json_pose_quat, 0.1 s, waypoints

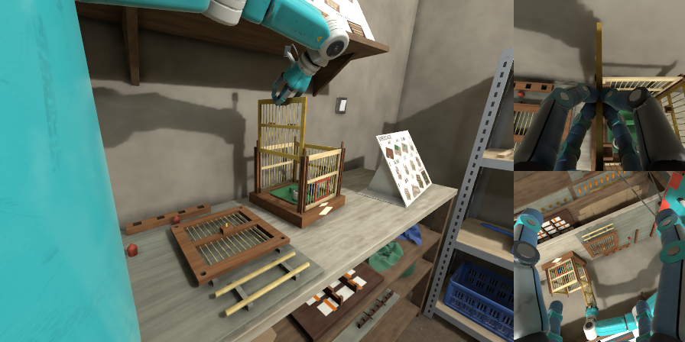R 368 -202 435, -15 62 -77, -39 68 62, 126, tips 0 -73 123, 72 0 123, 0 72 123, -72 0 123. L 579 597 395, -5 78 -62, 67 49 56, 6, tips 0 10 122, 10 0 122, 0 -10 123, -9 0 123. Base. Head 55 16. Camera 130 77 357, 55 79 -28, 82 -57 0
{"right": {"position": [0.368, -0.202, 0.435], "rotation": [0.003, 0.216, -0.916, -0.339], "gripper": 0.126, "thumb": [0.000, -0.073, 0.123], "index": [0.072, 0.000, 0.123], "middle": [0.000, 0.072, 0.123], "ring": [-0.072, 0.000, 0.123]}, "left": {"position": [0.579, 0.597, 0.395], "rotation": [0.178, -0.311, -0.844, -0.398], "gripper": 0.006, "thumb": [0.000, 0.010, 0.122], "index": [0.010, 0.000, 0.122], "middle": [0.000, -0.010, 0.123], "ring": [-0.009, 0.000, 0.123]}, "base": [0.000, 0.000, 0.000], "head": [0.960, 0.281]}

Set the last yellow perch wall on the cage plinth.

{"right": {"position": [0.369, -0.202, 0.435], "rotation": [0.001, 0.216, -0.916, -0.337]}, "left": {"position": [0.579, 0.596, 0.388], "gripper": 0.000, "thumb": [0.000, -0.004, 0.114], "index": [-0.011, 0.000, 0.107], "middle": [-0.001, 0.012, 0.109], "ring": [0.013, 0.000, 0.108]}, "base": [0.001, 0.000, 0.000], "head": [0.957, 0.280]}
